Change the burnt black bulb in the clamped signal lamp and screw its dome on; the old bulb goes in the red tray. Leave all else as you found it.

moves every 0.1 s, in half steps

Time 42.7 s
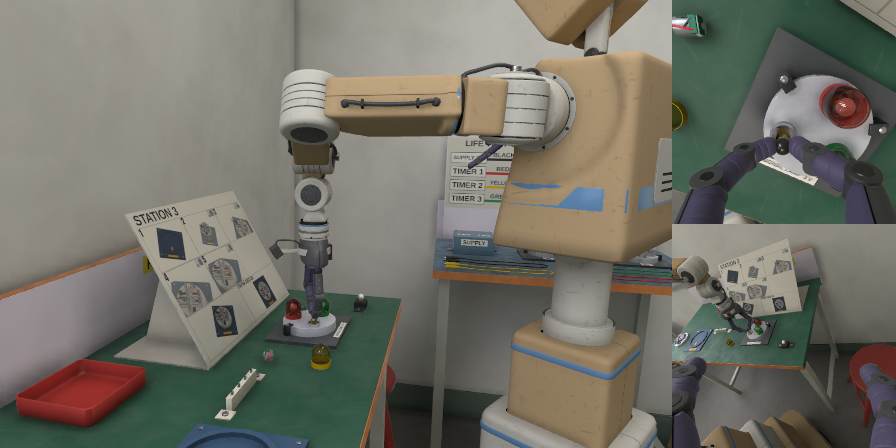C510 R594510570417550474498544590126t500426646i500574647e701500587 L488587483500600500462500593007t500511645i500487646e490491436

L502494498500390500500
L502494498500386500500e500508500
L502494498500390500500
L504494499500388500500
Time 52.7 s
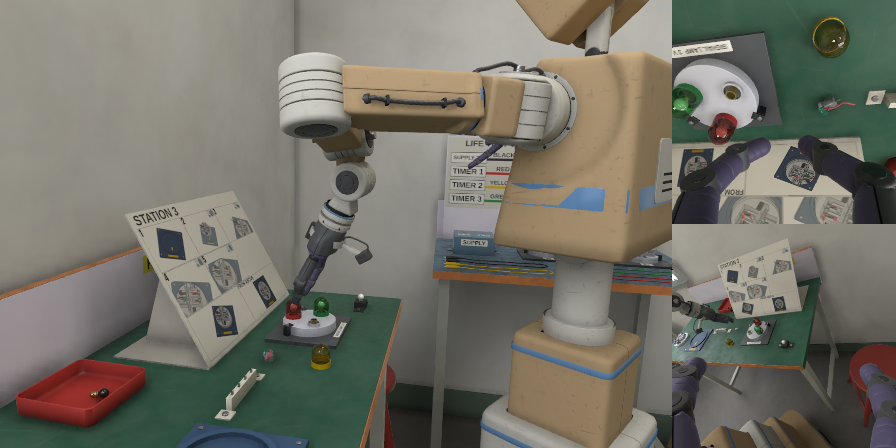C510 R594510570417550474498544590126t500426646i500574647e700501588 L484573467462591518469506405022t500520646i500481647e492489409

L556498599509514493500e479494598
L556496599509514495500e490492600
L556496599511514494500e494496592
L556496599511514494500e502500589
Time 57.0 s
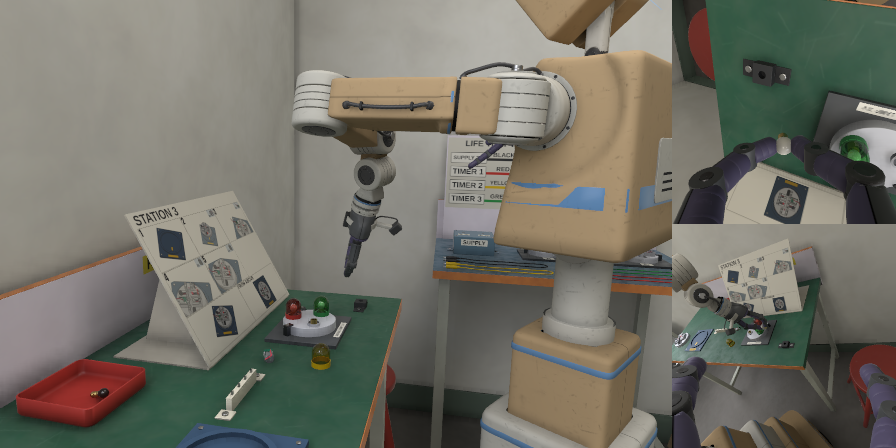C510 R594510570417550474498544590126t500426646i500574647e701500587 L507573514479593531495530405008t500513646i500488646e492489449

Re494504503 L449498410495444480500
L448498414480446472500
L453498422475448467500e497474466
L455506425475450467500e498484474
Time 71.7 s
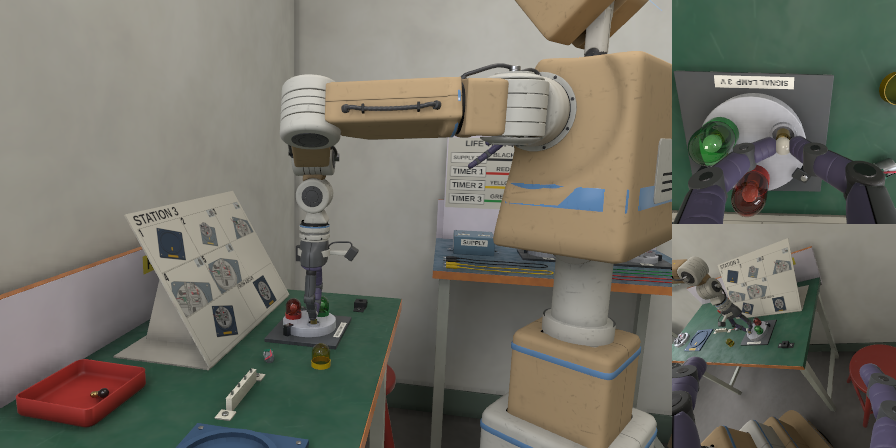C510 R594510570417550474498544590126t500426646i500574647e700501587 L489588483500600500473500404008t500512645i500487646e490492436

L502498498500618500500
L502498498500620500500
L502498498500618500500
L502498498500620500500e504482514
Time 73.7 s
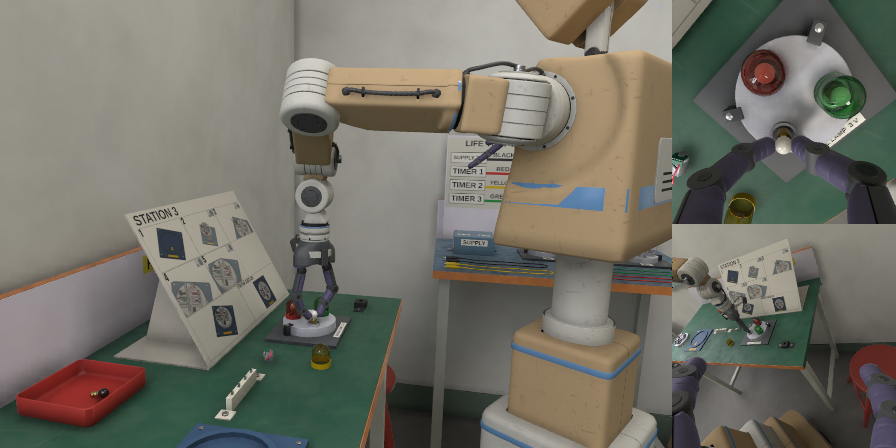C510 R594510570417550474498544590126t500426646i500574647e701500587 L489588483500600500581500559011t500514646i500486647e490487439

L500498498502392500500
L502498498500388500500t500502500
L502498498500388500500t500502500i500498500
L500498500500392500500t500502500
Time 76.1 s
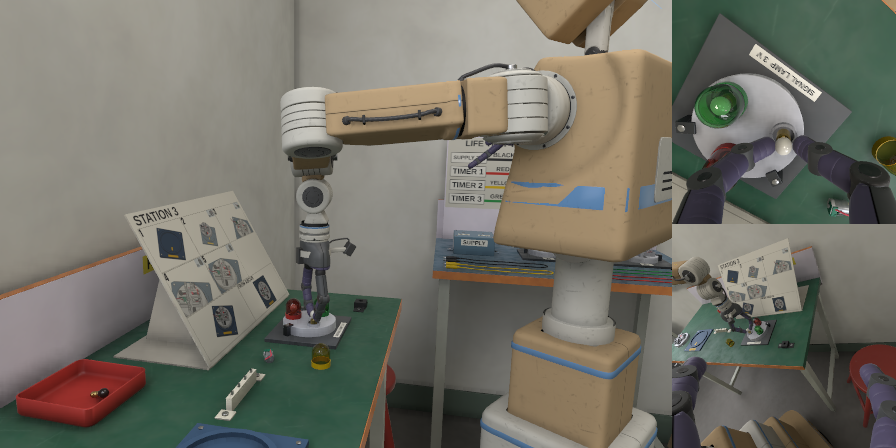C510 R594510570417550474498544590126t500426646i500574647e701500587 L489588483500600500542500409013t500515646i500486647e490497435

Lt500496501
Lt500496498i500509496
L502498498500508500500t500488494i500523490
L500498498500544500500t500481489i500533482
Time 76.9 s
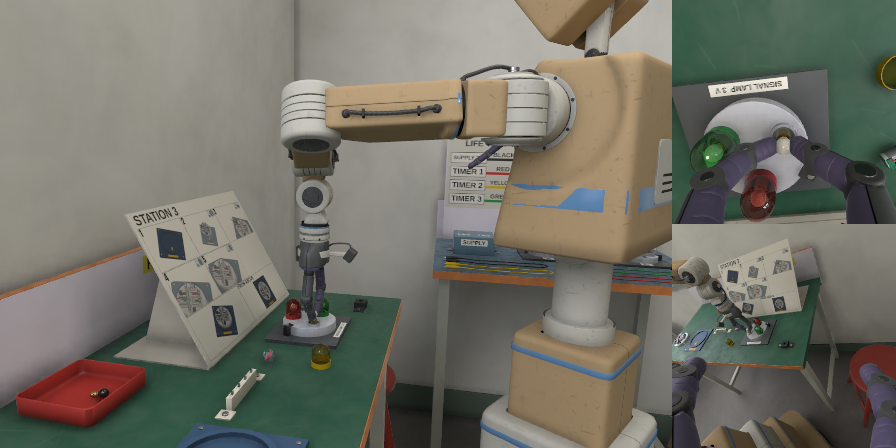C510 R594510570417550474498544590126t500426646i500574647e700501588 L489588483500600500462500407007t500512645i500488646e490494436

L502498498500606500500
L502498498500608500500e501486508
L502498498500606500500
L502498498500608500500
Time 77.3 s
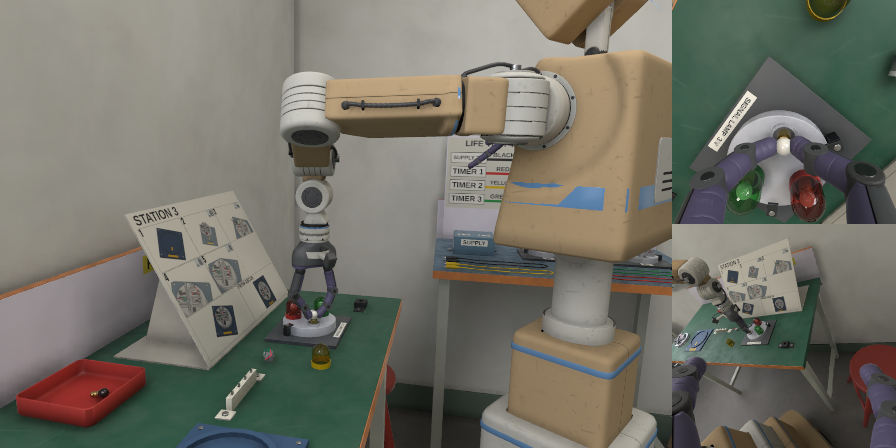C510 R594510570417550474498544590126t500426646i500574647e701500587 L489588483500600500407500463007t500512645i500488646e490492436

L502498498500608500500
L502498498500606500500e500484512
L502498498500608500500
L502498498500608500500
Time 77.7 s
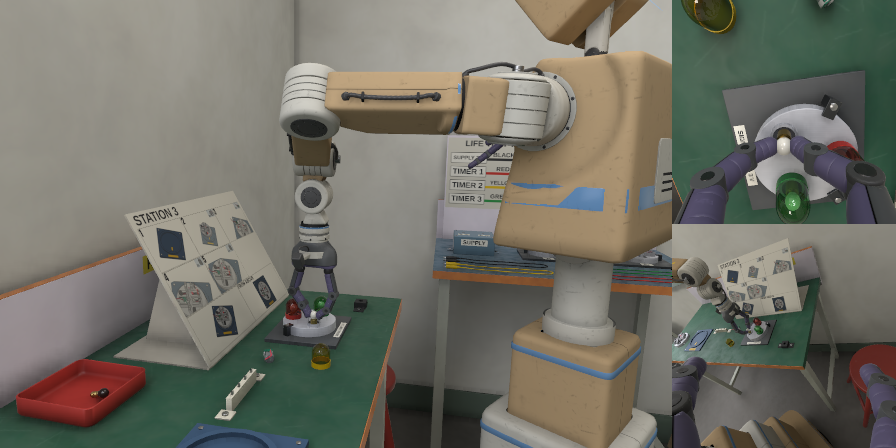C510 R594510570417550474498544590126t500426646i500574647e700501587 L489588483500600500408500540007t500512645i500488646e490489438

L502498498500606500500
L502498498500608500500
L502498498500606500500
L502498498500608500500
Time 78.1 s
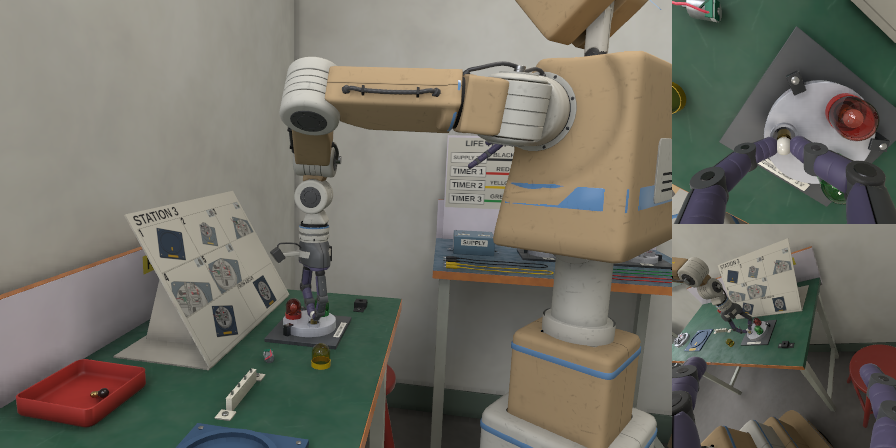C510 R594510570417550474498544590126t500426646i500574647e700501587 L489588483500600500466500594007t500512645i500488646e490486439

L502498498500604500500e498502502
L502498498502606500500
L502498498502604500500e500502500
L502498498500594500500e498508500
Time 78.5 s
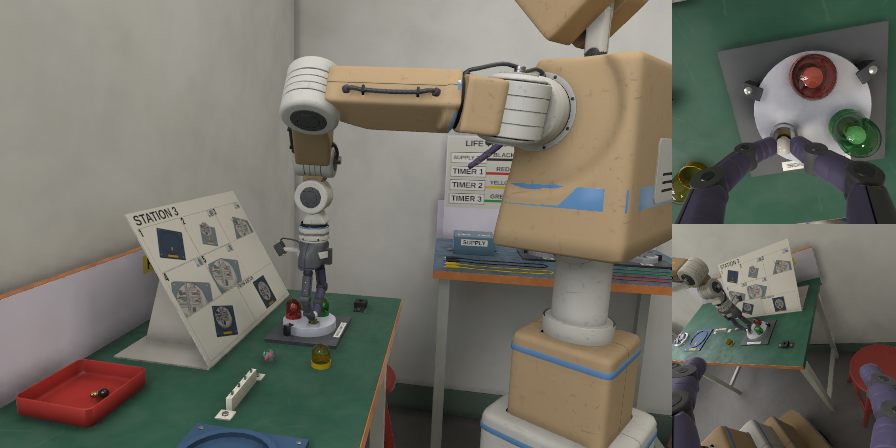C510 R594510570417550474498544590126t500426646i500574647e700501587 L489588483500600500542500591007t500512645i500488646e490486439

L502498498500580500500
L502498498500566500500
L502498498500552500500
L502498498500536500500
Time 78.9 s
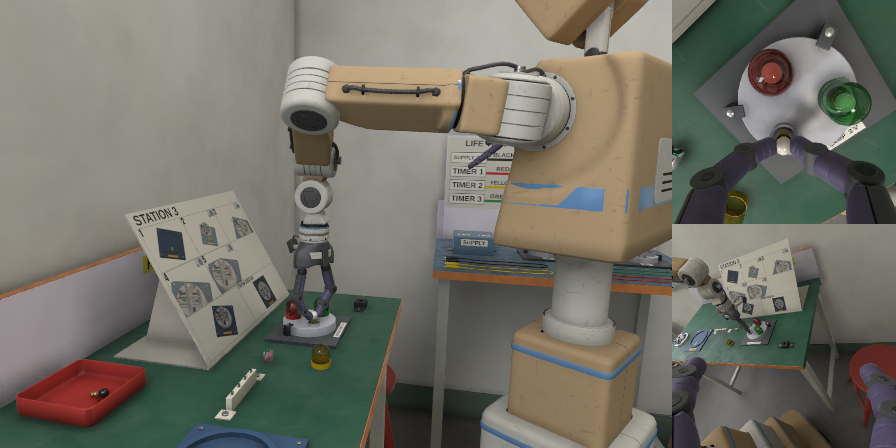C510 R594510570417550474498544590126t500426646i500574647e700501587 L489588483500600500577500563007t500512645i500488646e490486439

L502498498500526500500
L502498498500514500500
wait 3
L502498498500500500500
hold
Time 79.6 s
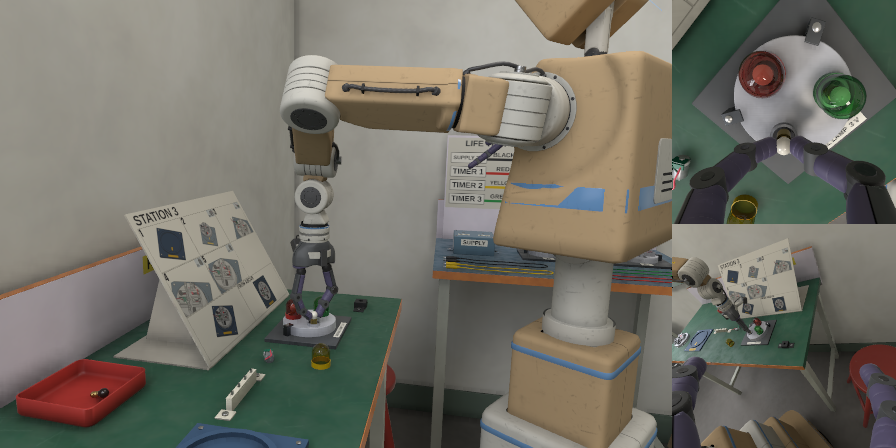C510 R594510570417550474498544590126t500426646i500574647e700501587 L489588483500600499582500557007t500512645i500488646e490486440

Li500533481
Lt500484492i500526487
Lt500494498i500509497
Lt500501500i500499500
Lt500503500i500497500
Lt500505500i500496500
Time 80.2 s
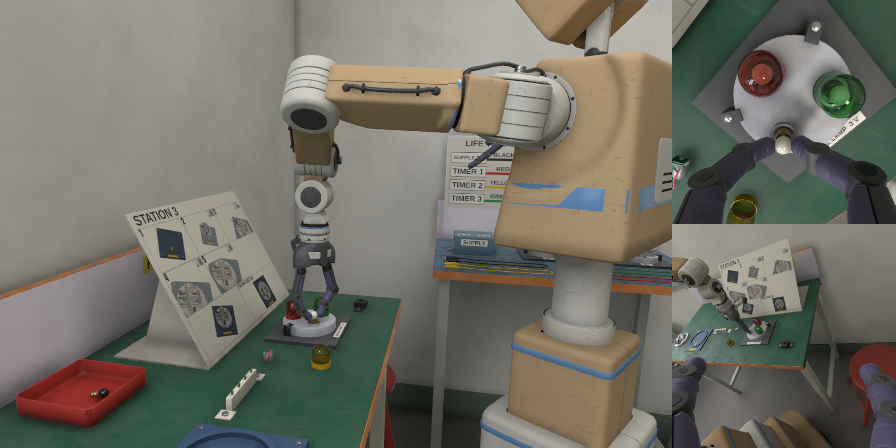C510 R594510570417550474498544590126t500426646i500574647e700501587 L489588483500600499582500557012t500514646i500485647e490486440

Lt500506500i500495499
Li500495500
Li500497500
L500494498500498500500
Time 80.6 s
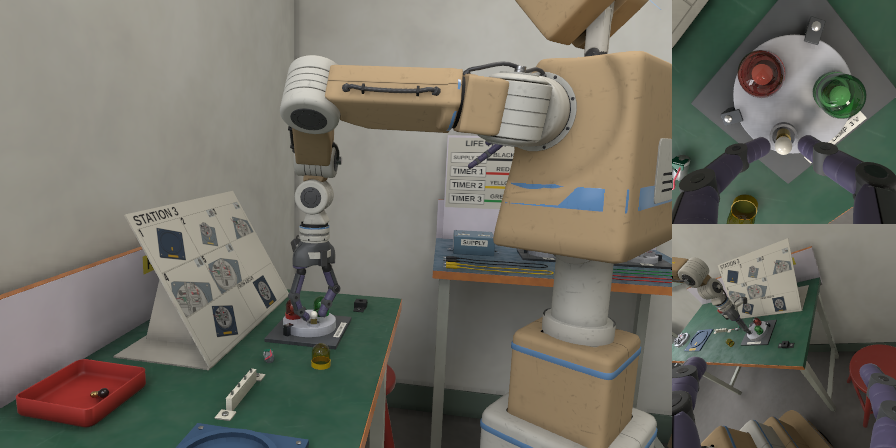C510 R594510570417550474498544590126t500426646i500574647e700501587 L489588483500600499582500557022t500520646i500481646e490486440

L500482498502490502500
L502468498503478504500t500507500i500493500
L503458494505456505500t500509500i500491500
L505454489509432509500
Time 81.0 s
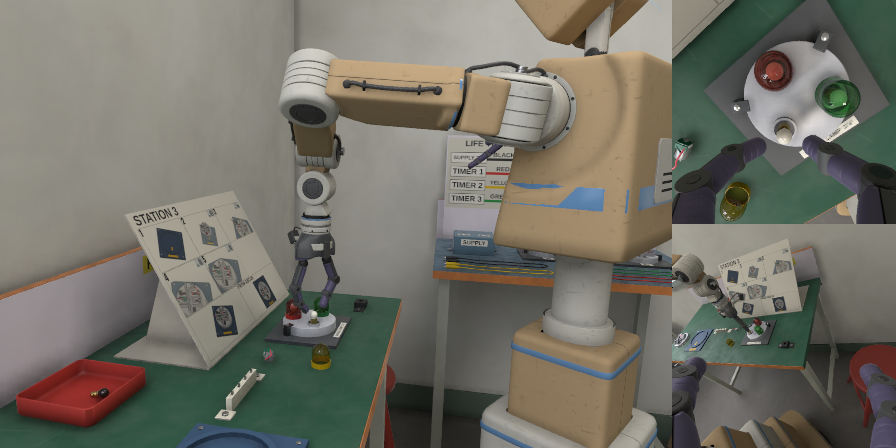C510 R594510570417550474498544590126t500426646i500574647e700501587 L489582483498600501571501571033t500526646i500476647e490483436

L504456481515418510500
L506460471518414512500
L509468460522414511500
L510480452524414511500e504498443
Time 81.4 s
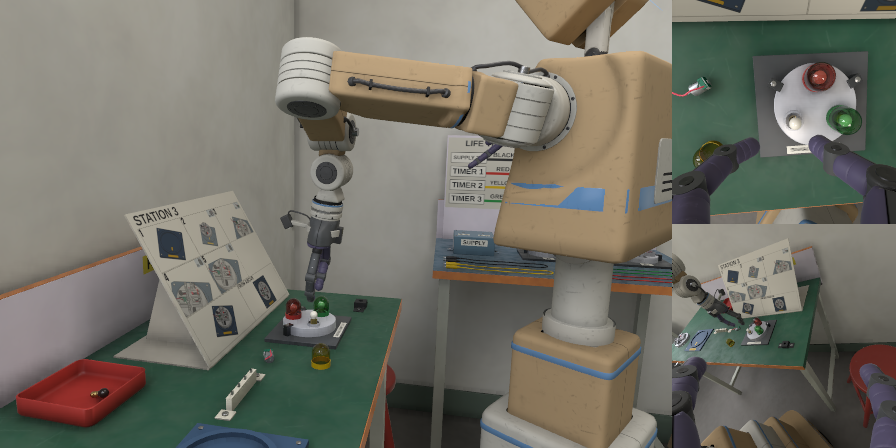C510 R594510570417550474498544590126t500426646i500574647e700501587 L490574477485598510515492599041t500529646i500472647e490482423

L509490448523414509500
L509496446525412505500
L509498446522410495500
L509498446516410486500
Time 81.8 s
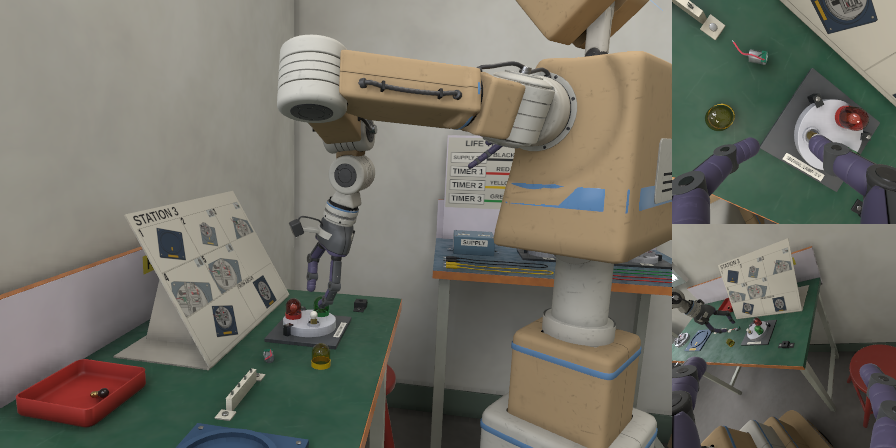C510 R594510570417550474498544590126t500426646i500574647e700501588 L491573466475596514453475585041t500529646i500472647e491484412

L507500449511412478500
L507506449507412475500
L506516455502414473500e507504477
L505526463500414474500e503506490
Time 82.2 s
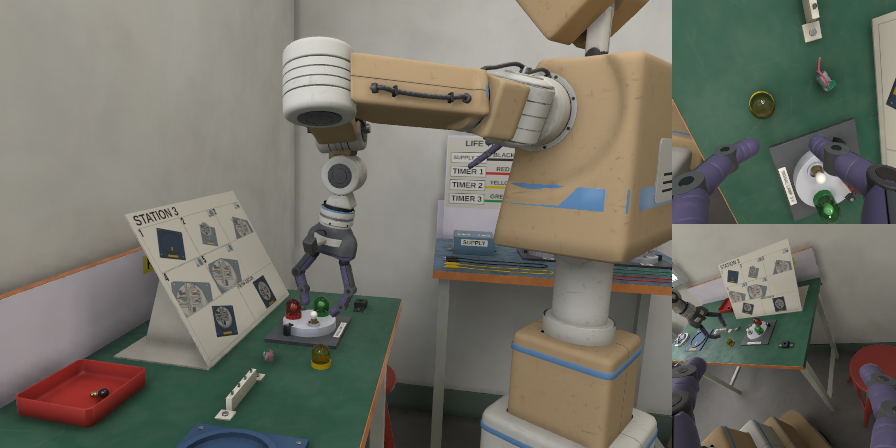C510 R594510570417550474498544590126t500426646i500574647e700501588 L493575456485599506408484536041t500529646i500472647e494486404

L502534473501416478500e501510496
L502538484500424482500e497512506
L501536492498440486500
L501526496499462490500
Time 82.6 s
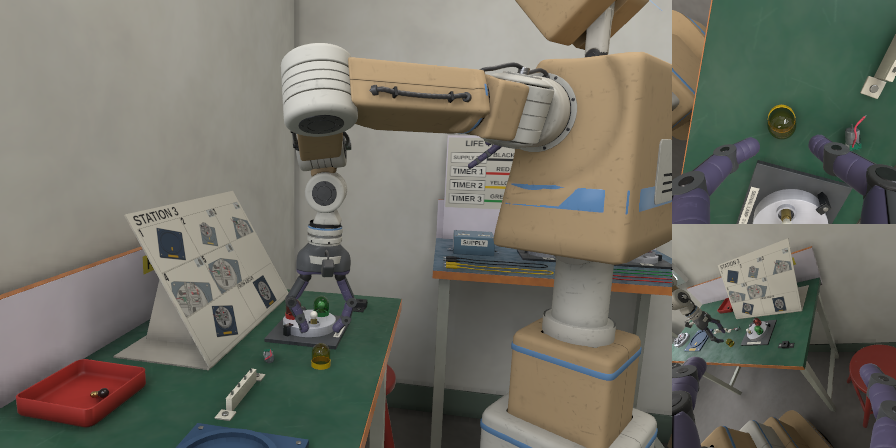C510 R594510570417550474498544590126t500426646i500574647e700501588 L493582452497600501401497485041t500529646i500472647e493488404

L502514498499482494500
hold
hold
hold
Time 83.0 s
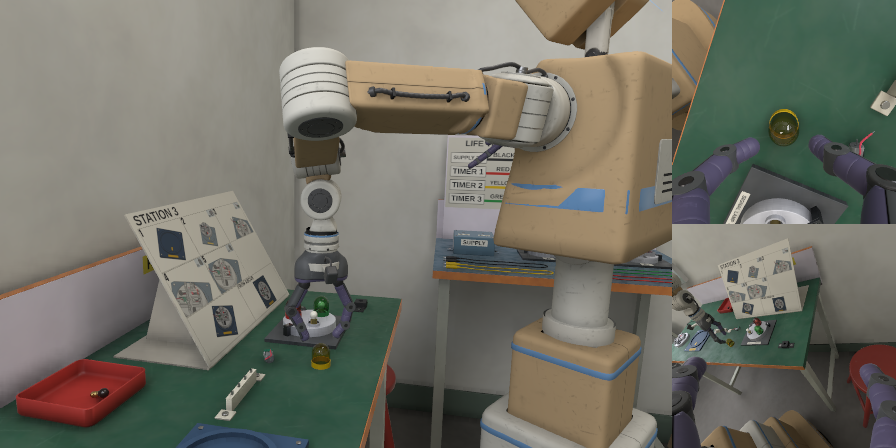C510 R594510570417550474498544590126t500426646i500574647e700501588 L493585452500600500404500473041t500529646i500472647e493489405

L502514498
L502534498
L500540500
L502534500t500496500i500505500e498522512
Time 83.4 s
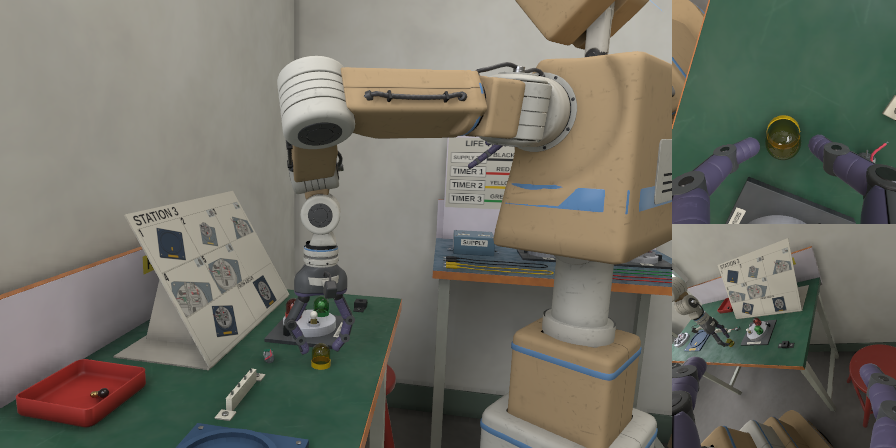C510 R594510570417550474498544590126t500426646i500574647e700501588 L493592452501600500404501474041t500529646i500472647e492491407

L502518500e499516506
L502504498t500496500i500505500
Lt500496500i500505500
Lt500496500i500505500
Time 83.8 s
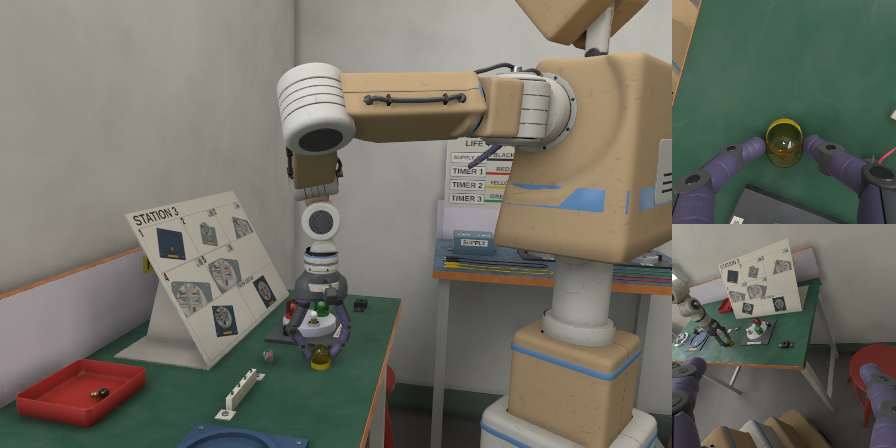C510 R594510570417550474498544590126t500426646i500574647e700501588 L493594452500600500404500474031t500524646i500477647e492493407

Lt500501500i500501500
Lt500494498i500511496
Lt500486495i500522491
Lt500480493i500528488
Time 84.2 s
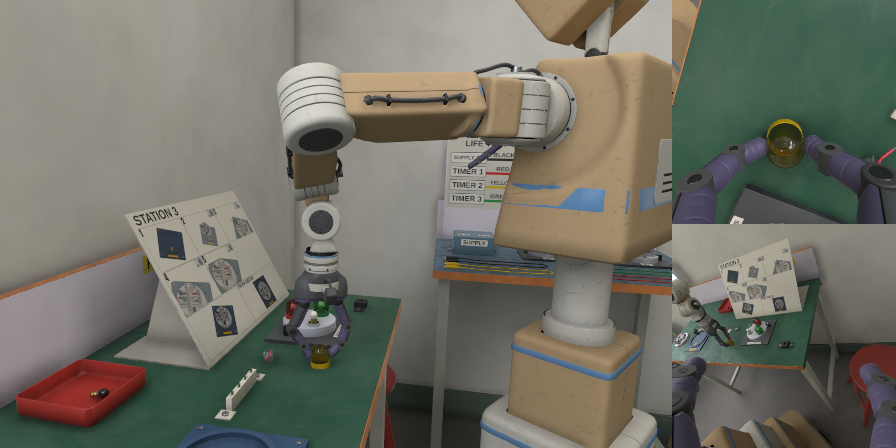C510 R594510570417550474498544590126t500426646i500574647e700501588 L493594452500600500404500474027t500523645i500480646e492493407

L502494498500498502500i500526489
L502480498501490504500t500481493i500526489
L502464500503476506500
L503450504508450511500
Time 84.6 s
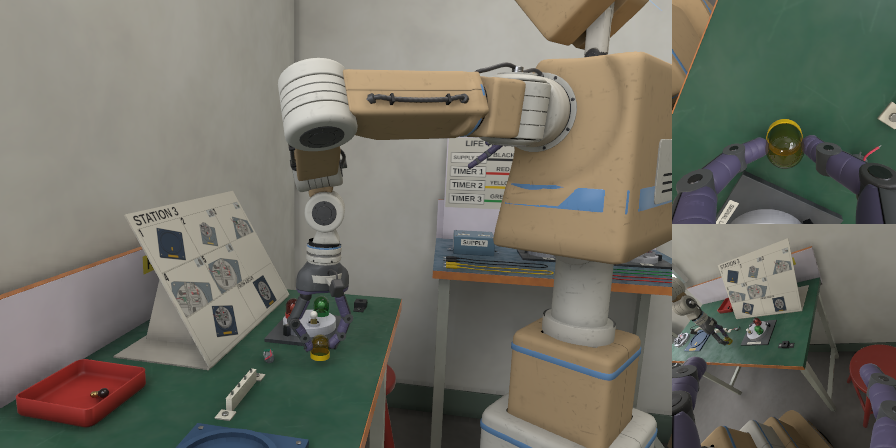C510 R594510570417550474498544590126t500426646i500574647e700501588 L493589452496600502408497460026t500523645i500480646e493492405

L503442508512428516500
L502442514517418520500
L499444524523412519500
L497452539530410514500
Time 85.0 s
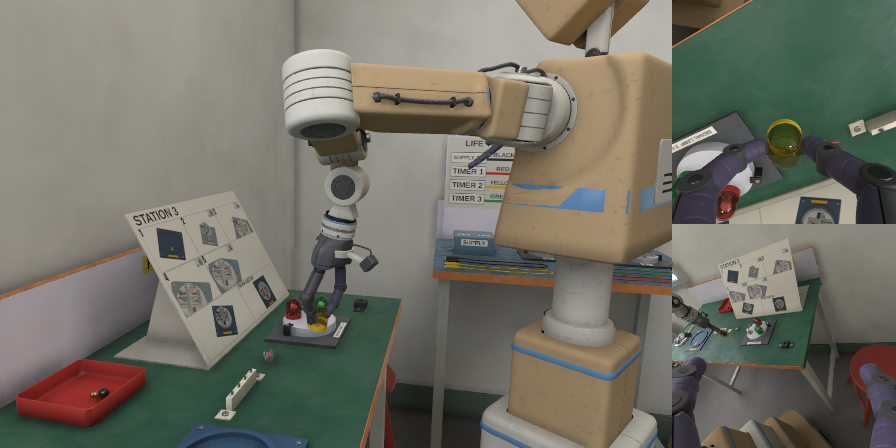C510 R594510570417550474498544590126t500426646i500574647e700501588 L492577456479597509449497414026t500523645i500480646e494489403

L495462553531408508500e486478548
L492476562527406492500
L491486566521406479500
L491494564512410470500
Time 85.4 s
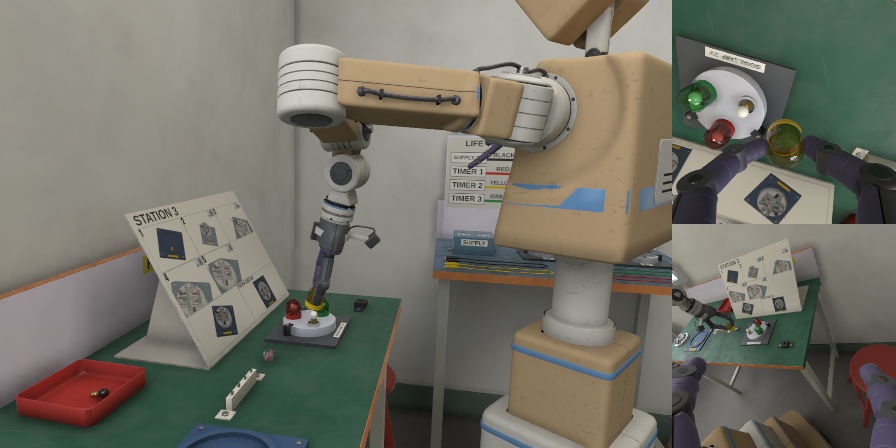C510 R594510570417550474498544590126t500426646i500574647e700501588 L490573470480597511516514402026t500523645i500480646e491486414

L490498562506410467500
L492504560500414470500
L493512551496422474500
L494522533496438482500e502510558
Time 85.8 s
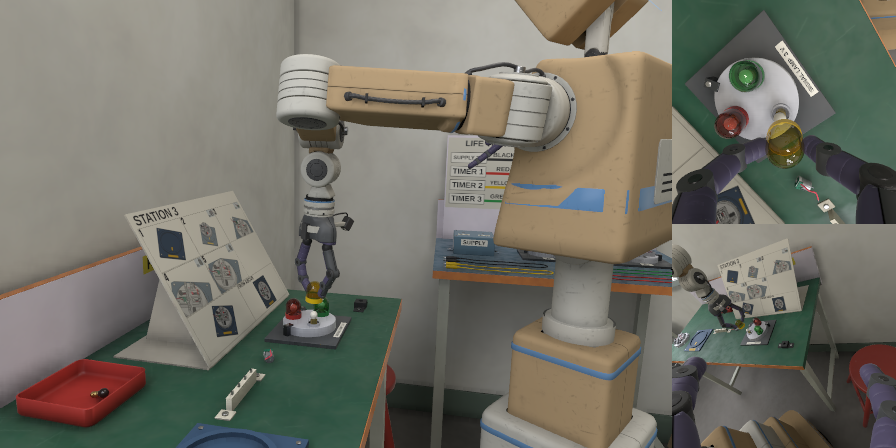C510 R594510570417550474498544590126t500426646i500574647e700501588 L489575481495600503567505426026t500523645i500480646e489486430

L498526516494458489500
L501516504497480496500
hold
hold
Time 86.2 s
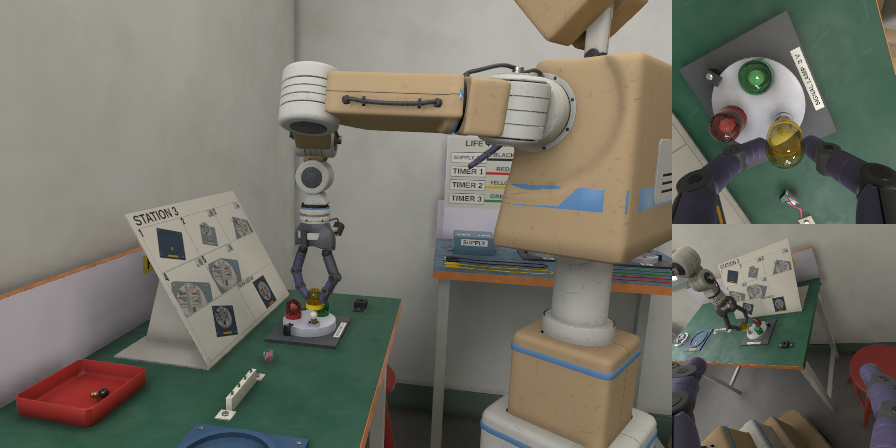C510 R594510570417550474498544590126t500426646i500574647e700501588 L489579483500600500581500441026t500523645i500480646e490488435

hold
L500512498
L500526498500500500500
L500532498
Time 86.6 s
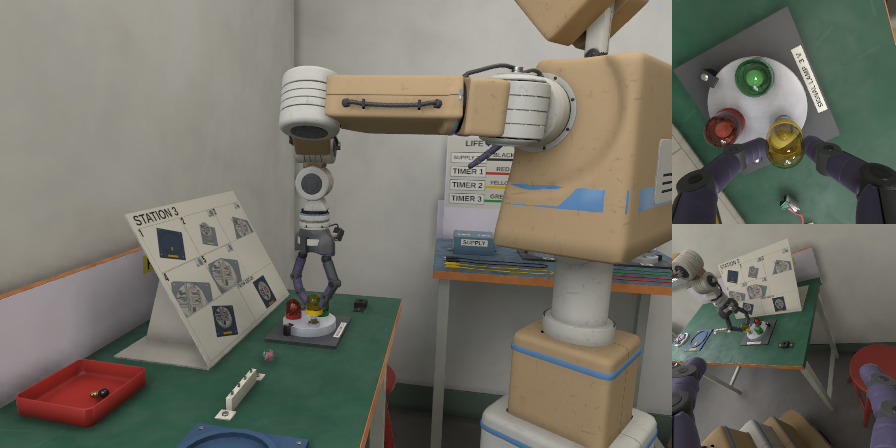C510 R594510570417550474498544590126t500426646i500574647e700501588 L489583483500600500581500441026t500523645i500480646e490489435

L500530498
L500522498500500500500
L500512498
hold
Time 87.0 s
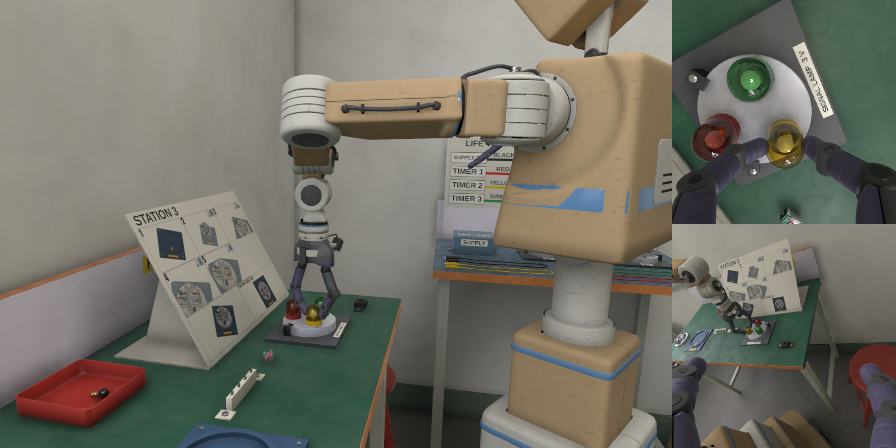C510 R594510570417550474498544590126t500426646i500574647e700501588 L488587483500600499581499441026t500523645i500480646e490492436

L502500498
hold
hold
L502498498500550500500
L502500498500598500500e501486510
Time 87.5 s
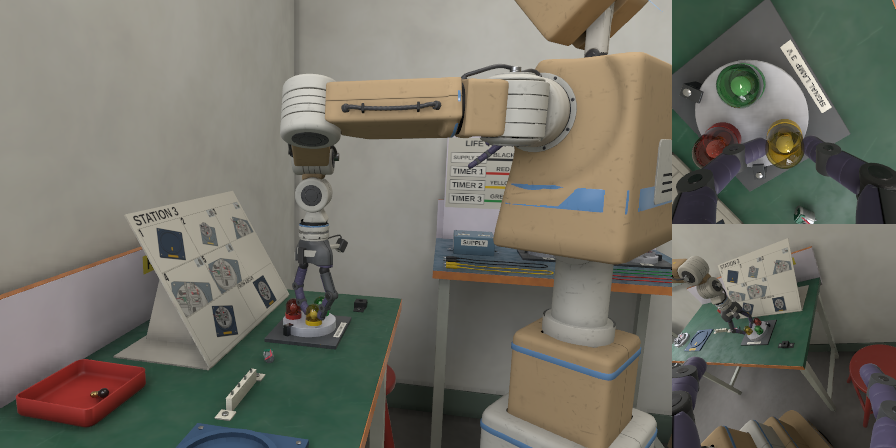C510 R594510570417550474498544590126t500426646i500574647e700501588 L489587483500600499564499423026t500522645i500480646e490492437

L502500498500616500500
L502498498500620500500
L502500498500618500500
L502500498500620500500e502484512
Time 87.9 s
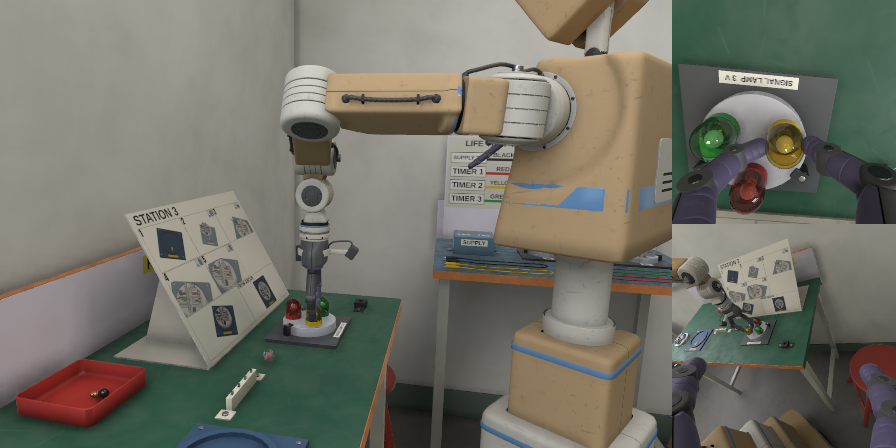C510 R594510570417550474498544590126t500426646i500574647e700501587 L489587483500600499491499400026t500522645i500480646e490489438

L502500498500618500500
L502498498500618500500
L502498498500618500500
L502500498500620500500
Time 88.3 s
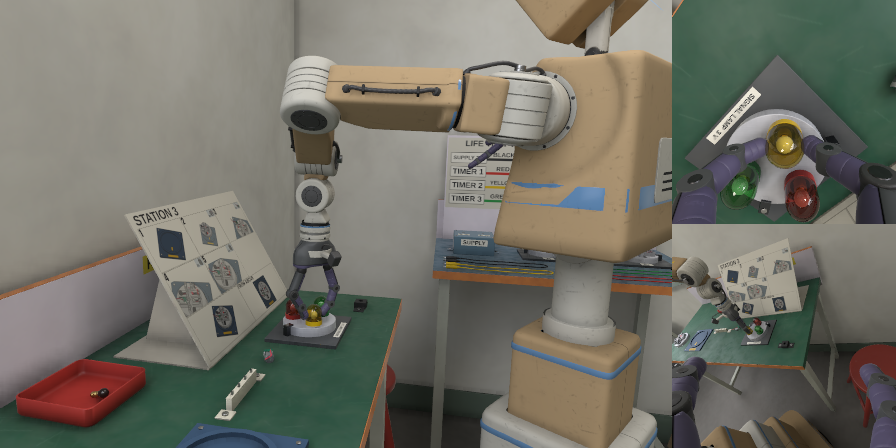C510 R594510570417550474498544590126t500426646i500574647e701500587 L489587483499600500411499454026t500522645i500480646e490486439

L502498498502616500500e499506496
L502498498502616500500
L502500498500622500500e501502504
L502498498500618500500e501502504
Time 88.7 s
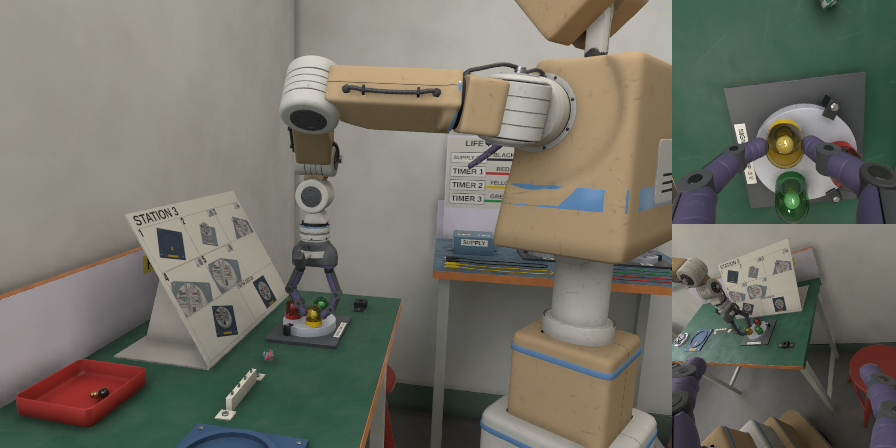C510 R594510570417550474498544590126t500426646i500574647e700501588 L489588483500600500404500529026t500522645i500480646e490486439

L502498498500618500500
L502498498500618500500e501504504
L502498498500620502500
L500498498500618502500e501502504
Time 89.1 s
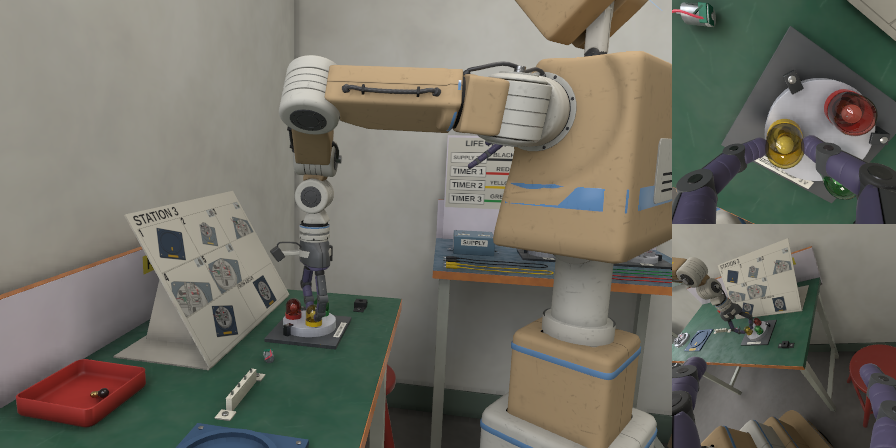C510 R594510570417550474498544590126t500426646i500574647e700501587 L489588483500600501473499596026t500522645i500480646e490486438

L500498498500618500500
L500498498500618500500e500506502
L502498498500620500500
L502498498500618500500e501504504
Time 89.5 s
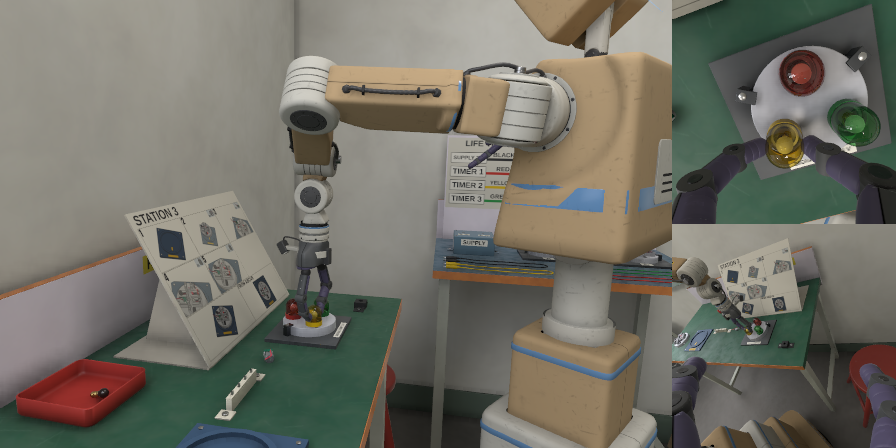C510 R594510570417550474498544590126t500426646i500574647e700501588 L489588483500600500557500582026t500522645i500479646e490486438

L500498498500618500500t500481492i500526490
L500498498500612500500t500485495i500520493
L502498498500572502500t500495498i500507498
L502498498500520500500t500501500i500499500
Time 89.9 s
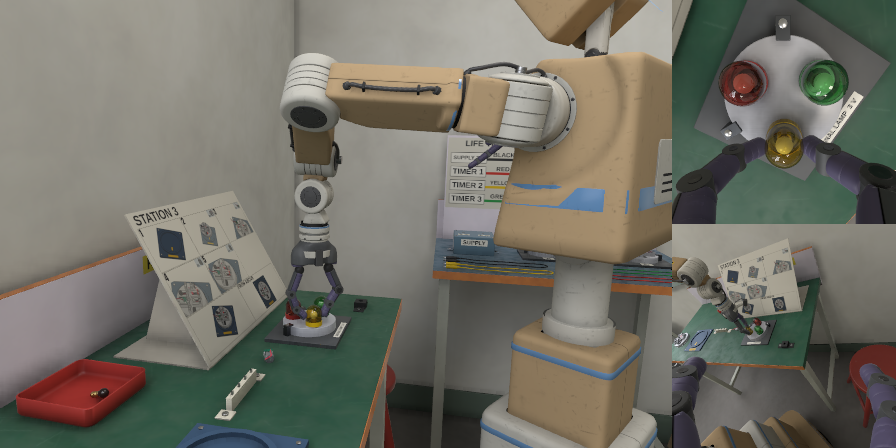C510 R594510570417550474498544590126t500426646i500574647e700501588 L489588483500600500595500532028t500523645i500478646e490485439

L500498498500464500500t500503500i500497500
L500498498500426500500t500503500
L502498498500408500500t500502500
L502498498500406500500i500498500
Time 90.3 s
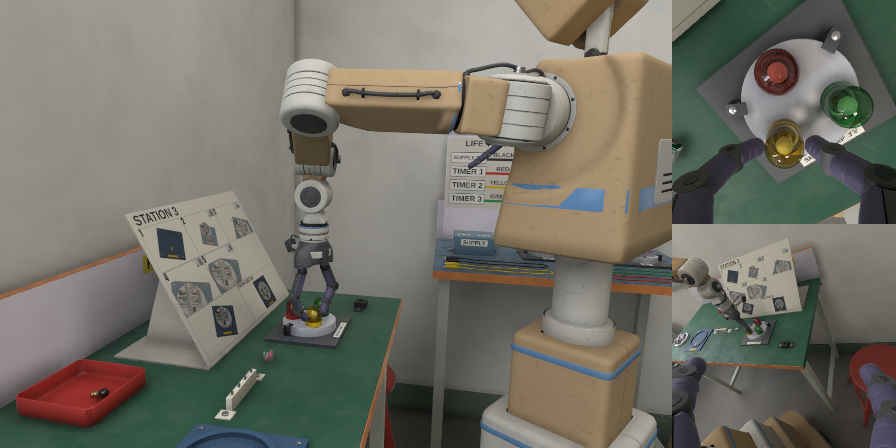C510 R594510570417550474498544590126t500426646i500574647e700501588 L489588483500600500565500576033t500526645i500476646e490487438

L502496498500406500500i500498500
L502496498500404500500t500501500i500498500
L502498498500404500500
L502498498500412500500t500497500i500504500
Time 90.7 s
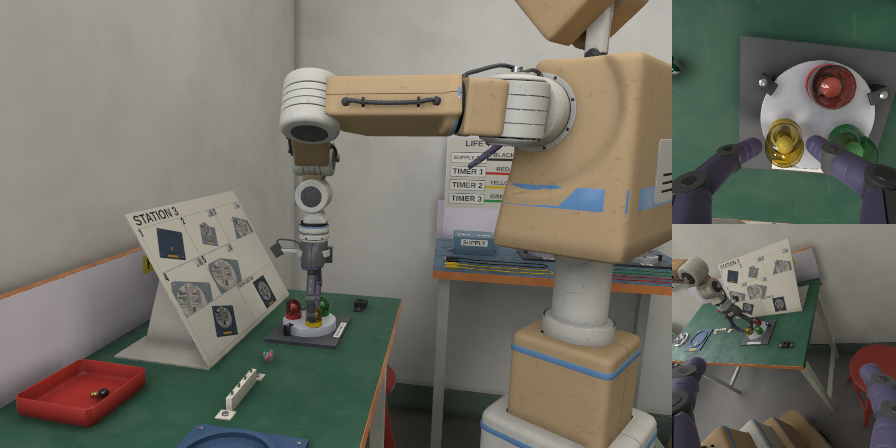C510 R594510570417550474498544590126t500426646i500574647e700501588 L489588483500600500501500600036t500527645i500474646e490490437

L502496500500446500500
L502496500500478500500i500504500
L500498498t500497501i500504500
Lt500500501i500501500
Lt500493498i500511496
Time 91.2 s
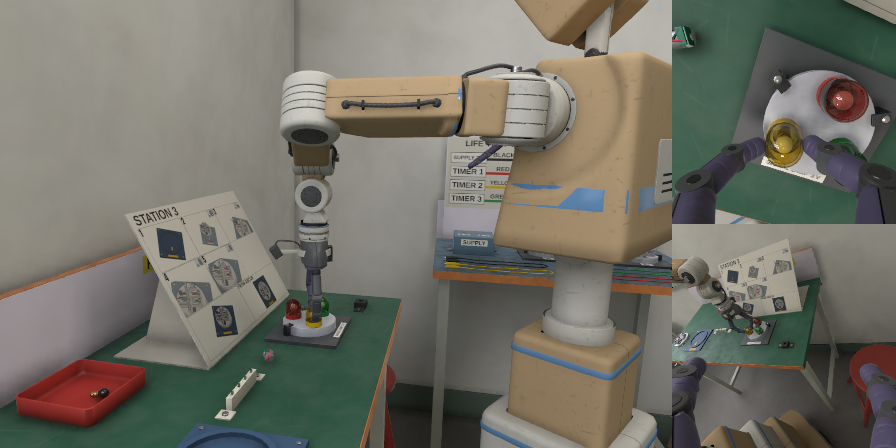C510 R594510570417550474498544590126t500426646i500574647e700501588 L489587483500600500484500599029t500524646i500477647e490491436

Lt500486495i500522492
L502498498500506502500t500481492i500528488
L502498498500534502500
L502498500500564500500t500481492i500528488
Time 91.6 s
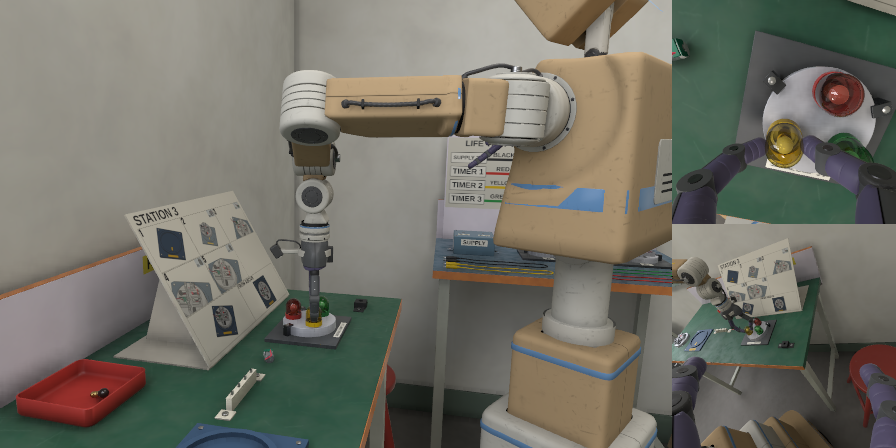C510 R594510570417550474498544590126t500426646i500574647e700501588 L489588483500600500501500600026t500522645i500479646e490491437

L502498500500580500500t500481493
L502498498500580500500e501486510
L502498498500580500500
L502498498500574500500
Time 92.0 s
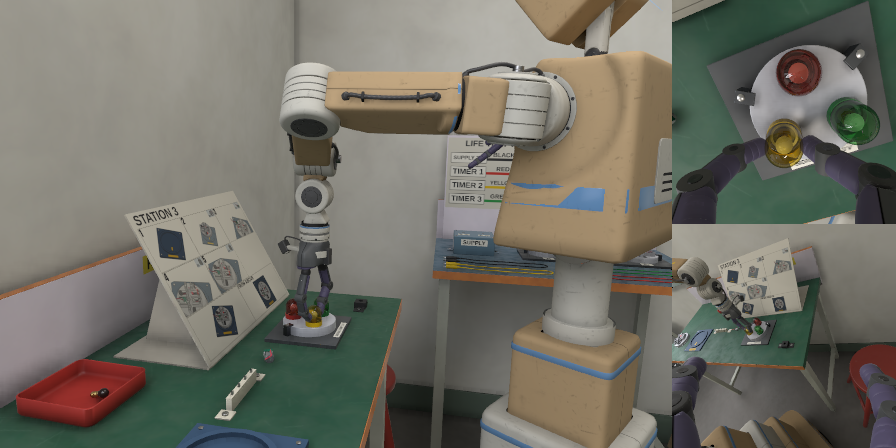C510 R594510570417550474498544590126t500426646i500574647e700501587 L489588483500600500557500582026t500522645i500479646e490488438

L502498498500564500500
L502498498502550500500
L502498498502538500500
L502498498500528500500
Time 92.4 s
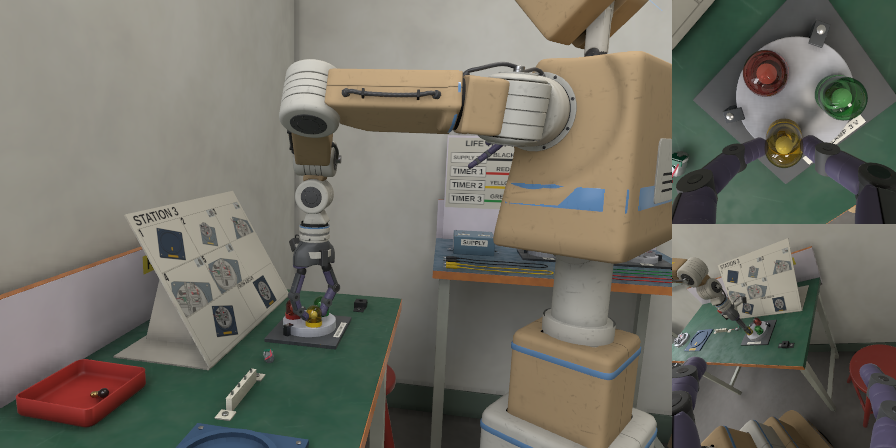C510 R594510570417550474498544590126t500426646i500574647e700501587 L489588483500600500581500558026t500522645i500479646e490487438

L502498498500516500500
hold
L502498498500498500500
hold
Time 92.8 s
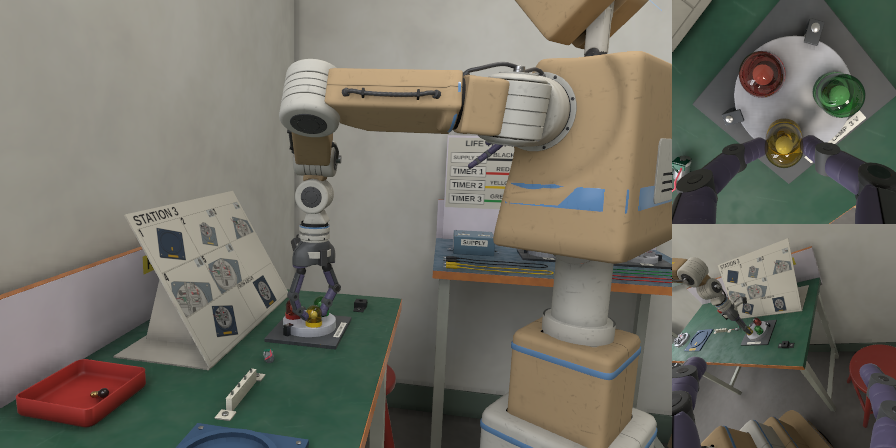C510 R594510570417550474498544590126t500426646i500574647e700501587 L489588483500600500582500557026t500522645i500479646e490487438

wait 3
Lt500488496i500517494
Lt500498499i500503499
Lt500502500i500498500
Lt500504500i500497500
Lt500504500i500496500
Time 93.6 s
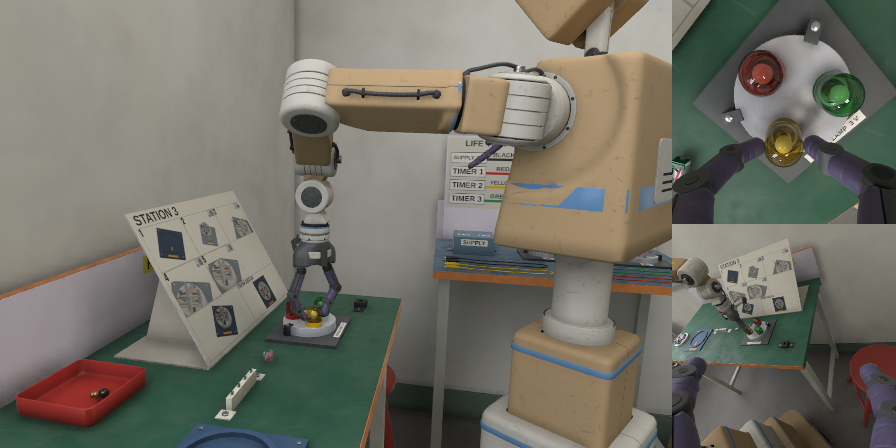C510 R594510570417550474498544590126t500426646i500574647e700501587 L489588483500600500583500556031t500524645i500477646e490487438

hold
hold
Lt500501500i500498500
L500490498
L500472498
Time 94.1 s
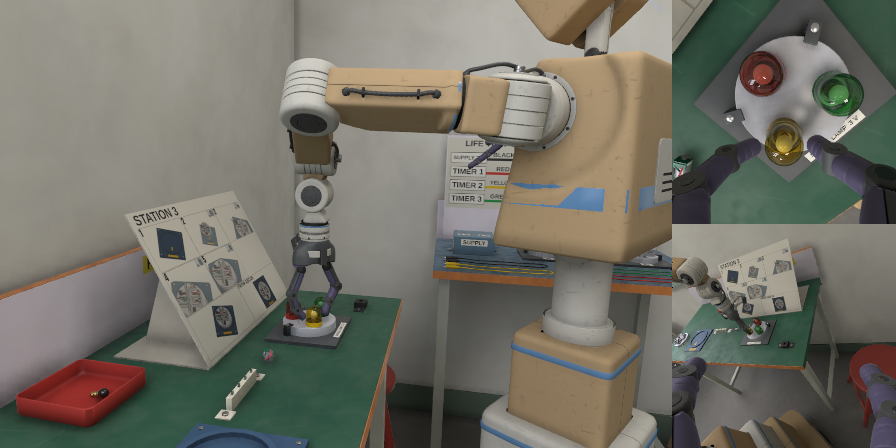C510 R594510570417550474498544590126t500426646i500574647e700501587 L489587483500600500583500556038t500528646i500473646e490487438

L502452498503496504500t500510500i500490500
L504432497507484509500t500516500i500484500
L503422495514470514500
L503428495521456519500t500507500i500492500
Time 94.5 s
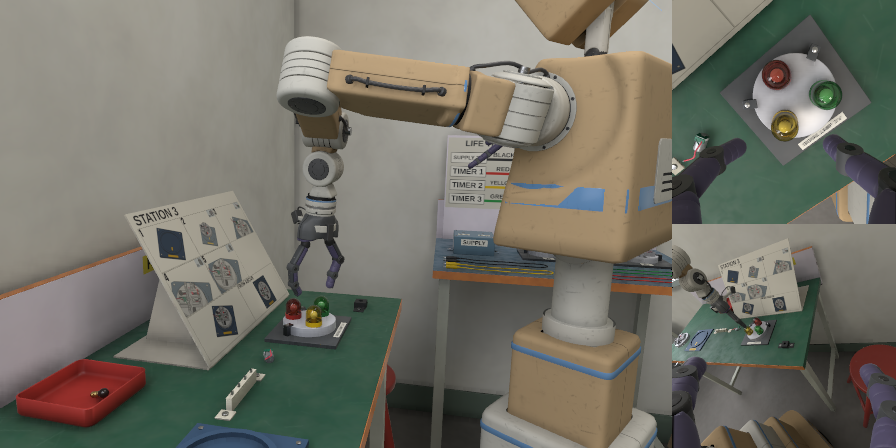C510 R594510570417550474498544590126t500426646i500574647e700501587 L489572483491599508572501569067t500542646i500459646e490480431

L503436495527448523500
L504444497531450522500
L504454497528456516500
L504464497524466511500
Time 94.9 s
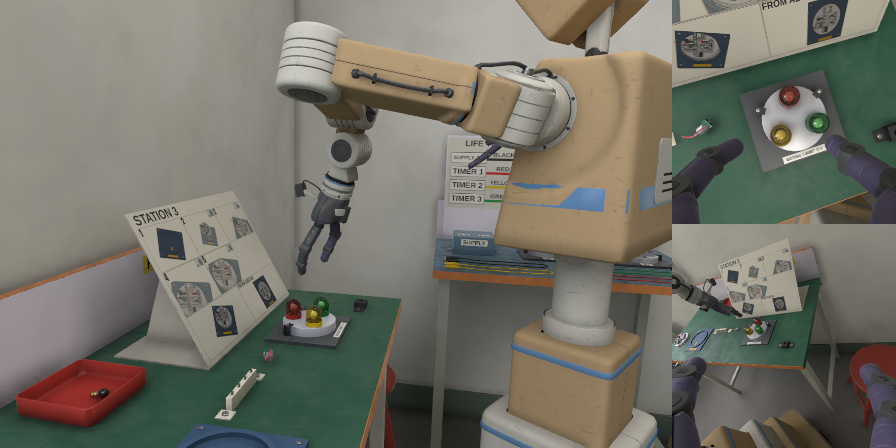C510 R594510570417550474498544590126t500426646i500574647e700501588 L489562483473594521547494588069t500543646i500458646e491477422

L502476498515478508500
L502488498
L502496500502498502500
hold
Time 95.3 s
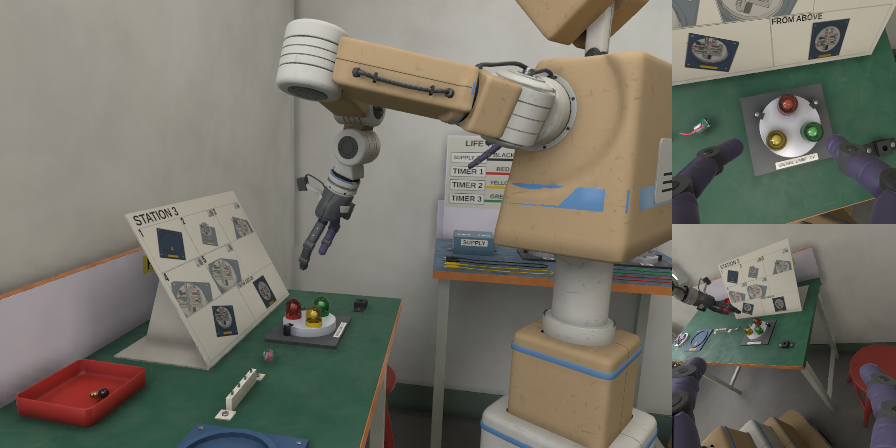C510 R594510570417550474498544590126t500426646i500574647e700501588 L489559483467591525539489592069t500543646i500458646e491476421

hold
hold
hold
hold
